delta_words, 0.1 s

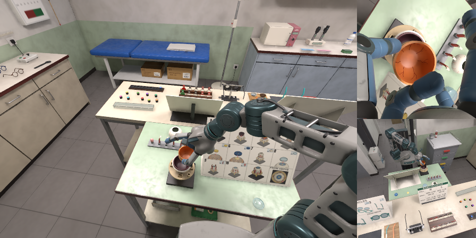R 38 526 354, -44 89 14, 30 0 96, 66, tips 0 -43 157, 93 0 158, 0 41 159, 24 0 99. Base. Camera 734, 0 69 72, 100 0 0

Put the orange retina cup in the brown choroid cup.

R right 7 down 18 near 3 cw 2 tipright 1 close 15t500507498i500500500m500490498r500500500
